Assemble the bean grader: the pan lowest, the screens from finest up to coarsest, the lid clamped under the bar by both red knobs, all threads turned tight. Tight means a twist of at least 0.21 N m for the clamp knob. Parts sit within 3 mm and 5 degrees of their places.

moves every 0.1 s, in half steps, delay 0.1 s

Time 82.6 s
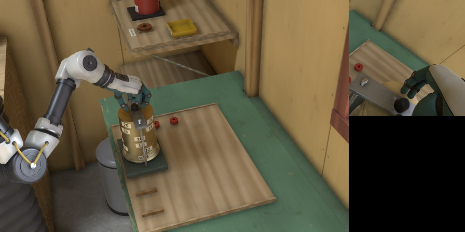C537 R453701534509599507596490526036t515521624i524572625m506572625r490543556l478542551e386697468

R509436519499508501500i500502500r500499503l501497504
R526474547497510503500r500498507l500499504
R542520570497512503500r500499504l500499503
R547544582498512504500
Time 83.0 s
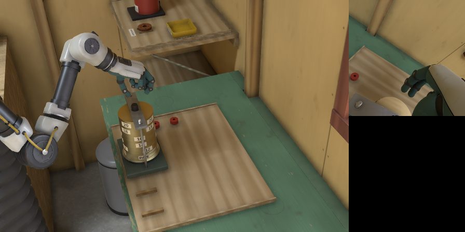C537 R458693541507600506598492520041t515518624i524575625m506575625r490541561l478540555e390697482

R547552579497514503500r500500502l500500502
R546560572497514503500l501500502
R540568566499514501500r500500502
R534576556499514501500r500500502l500500502
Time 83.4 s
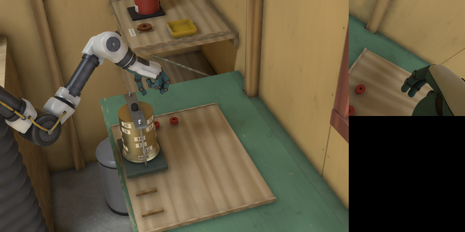C537 R468706558504600503599495510041t515518624i524575625m506575625r490541564l478540557e388695504

R531582553499514501500l500500502
R531584550499514501500r500500502
R530584548500512503500
R526576544500512503500
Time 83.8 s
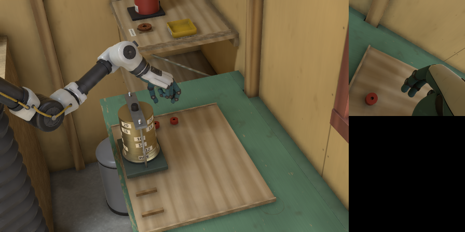C537 R475723569502600501600498500041t515518624i524575625m506575625r490541566l478539559e389691516

R523568538499512501500
R517556528500508500500
R509544516500504500500
R503528506
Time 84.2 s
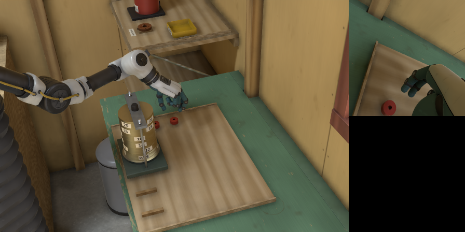C537 R480738577500600500600500493041t515518624i524575625m506575625r490541566l478539559e393682526

R499510501
R496500498
hold
hold
